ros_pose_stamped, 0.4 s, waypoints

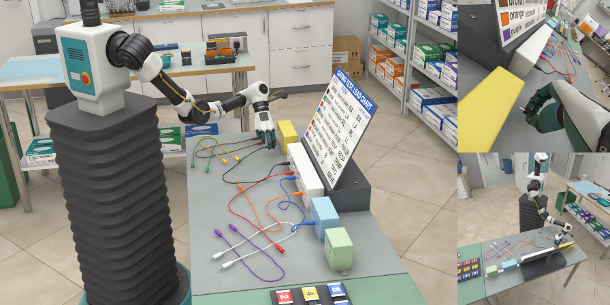R 431 -440 42, 5 -6 -100, -74 -67 0, 6, tips 15 36 124, 23 57 125, 6 58 125, -10 43 56, -22 42 51. Base. Camera -1183 -1516 969, 70 56 -44, 60 -80 -6
pose: {position: {x: 0.4311, y: -0.4399, z: 0.0424}, orientation: {x: 0.913, y: -0.406, z: 0.036, w: 0.016}}
gripper: {position: 0.0064}
thumb: {thumb_x: 0.0146, thumb_y: 0.0360, thumb_z: 0.1245}
index: {index_x: 0.0234, index_y: 0.0566, index_z: 0.1252}
middle: {middle_x: 0.0063, middle_y: 0.0581, middle_z: 0.1250}
ring: {ring_x: -0.0102, ring_y: 0.0428, ring_z: 0.0556}
little: {little_x: -0.0219, little_y: 0.0417, little_z: 0.0508}
base: {forward: 0.0000, left: 0.0000, turn_left: 0.000}

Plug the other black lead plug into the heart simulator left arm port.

pose: {position: {x: 0.4384, y: -0.4466, z: 0.0417}, orientation: {x: 0.903, y: -0.429, z: 0.033, w: 0.013}}
gripper: {position: 0.0000}
thumb: {thumb_x: 0.0180, thumb_y: 0.0586, thumb_z: 0.1153}
index: {index_x: 0.0209, index_y: 0.0436, index_z: 0.1197}
middle: {middle_x: 0.0054, middle_y: 0.0491, middle_z: 0.1206}
ring: {ring_x: -0.0104, ring_y: 0.0431, ring_z: 0.0552}
little: {little_x: -0.0213, little_y: 0.0412, little_z: 0.0512}
base: {forward: 0.0001, left: 0.0000, turn_left: 0.000}
